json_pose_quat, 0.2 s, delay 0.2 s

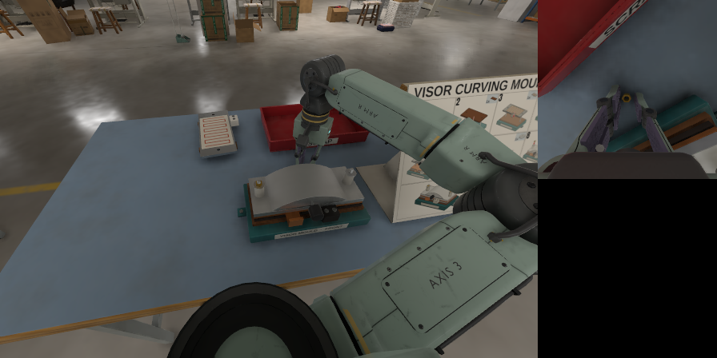R 649 -197 869, 0 0 -100, -61 -79 0, 22. Base. Head -10 48. Camera 234 -14 1285, 66 -12 -74, -17 -98 0
{"arm": {"position": [0.649, -0.197, 0.869], "rotation": [0.002, -0.946, 0.325, 0.000], "gripper": 0.022}, "base": [0.000, 0.000, 0.000], "head": [-0.174, 0.836]}

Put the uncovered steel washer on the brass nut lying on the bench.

{"arm": {"position": [0.641, -0.201, 0.929], "gripper": 0.038}}
